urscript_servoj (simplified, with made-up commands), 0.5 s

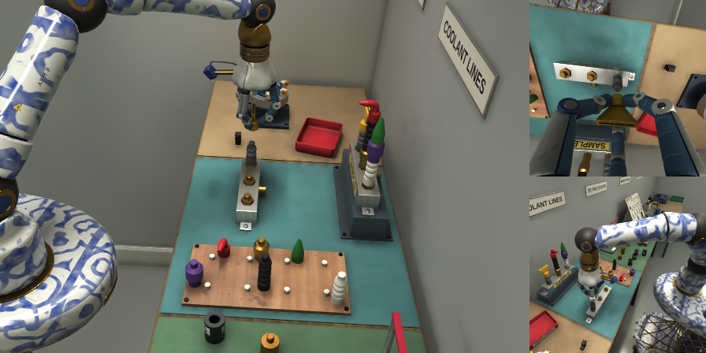R joints -72 42 -41 71 26 76 -41, 425 409 155, 1 0 -100, 29 96 0, 17, tips 0 -17 144, 13 8 144, -15 9 144. Torso joints 521. Base. Camera 573 -573 760, -9 79 -61, 99 15 4
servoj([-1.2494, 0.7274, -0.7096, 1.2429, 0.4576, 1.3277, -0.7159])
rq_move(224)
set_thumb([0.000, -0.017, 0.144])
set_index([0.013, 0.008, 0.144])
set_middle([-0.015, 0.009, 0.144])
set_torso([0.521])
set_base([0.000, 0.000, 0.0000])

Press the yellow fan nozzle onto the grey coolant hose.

servoj([-1.2567, 0.7430, -0.6955, 1.3054, 0.4684, 1.2532, -0.7053])
rq_move(252)
set_thumb([0.000, 0.007, 0.128])
set_index([-0.015, -0.008, 0.123])
set_middle([0.013, -0.010, 0.122])
